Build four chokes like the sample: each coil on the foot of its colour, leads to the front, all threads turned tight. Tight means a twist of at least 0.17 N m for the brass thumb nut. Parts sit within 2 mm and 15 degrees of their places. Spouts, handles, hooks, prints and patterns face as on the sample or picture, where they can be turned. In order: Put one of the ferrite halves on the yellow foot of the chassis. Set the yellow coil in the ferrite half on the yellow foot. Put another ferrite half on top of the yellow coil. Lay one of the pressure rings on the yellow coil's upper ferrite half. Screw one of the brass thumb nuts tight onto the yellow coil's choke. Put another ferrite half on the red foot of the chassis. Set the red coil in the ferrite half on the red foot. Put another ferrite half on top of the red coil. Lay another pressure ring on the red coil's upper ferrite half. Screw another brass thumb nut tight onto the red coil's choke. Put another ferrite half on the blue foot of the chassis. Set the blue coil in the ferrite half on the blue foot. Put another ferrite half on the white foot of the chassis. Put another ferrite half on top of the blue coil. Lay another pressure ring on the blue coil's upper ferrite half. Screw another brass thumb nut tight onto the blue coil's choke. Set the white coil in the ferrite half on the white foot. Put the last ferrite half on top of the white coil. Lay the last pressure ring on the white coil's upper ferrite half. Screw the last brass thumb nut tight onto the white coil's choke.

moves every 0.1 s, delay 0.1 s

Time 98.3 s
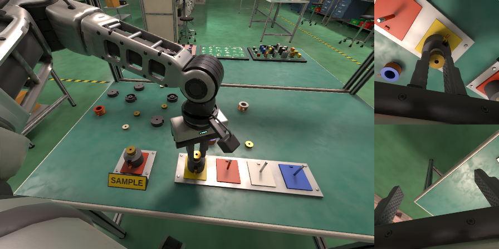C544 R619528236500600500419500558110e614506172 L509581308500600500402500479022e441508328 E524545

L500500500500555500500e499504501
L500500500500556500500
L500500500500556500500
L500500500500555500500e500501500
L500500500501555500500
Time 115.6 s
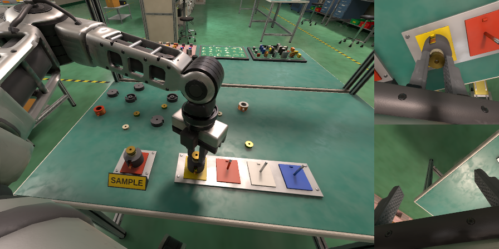C544 R619528236500600500419500558110e614506172 L508581308500600500581500441023e440515329 E524545

L500500500500519500500
L500500500500522500500
L500500500500519500500
L500500500500512500500
hold
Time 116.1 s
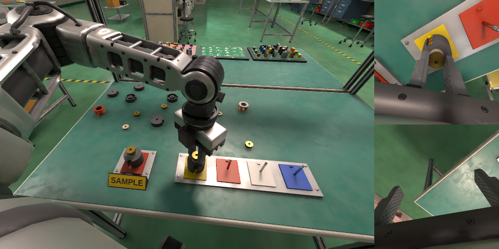C544 R619528236500600500419500558110e614506172 L508581308500600500566500425023e440516329 E524545

hold
hold
hold
L500500500500502500510
L500500500500502500509
hold
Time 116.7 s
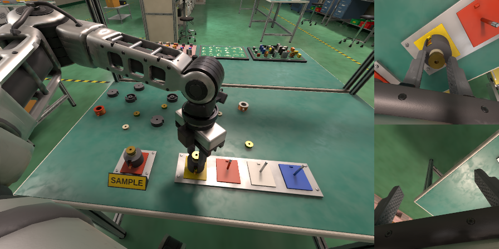C544 R619528236500600500419500558110e614506172 L508581308500600500560500420033e440516329 E524545

hold
L500495500500499500500
L500486501500498500500
L499482513500493500533
L497486533500483500500e488492496
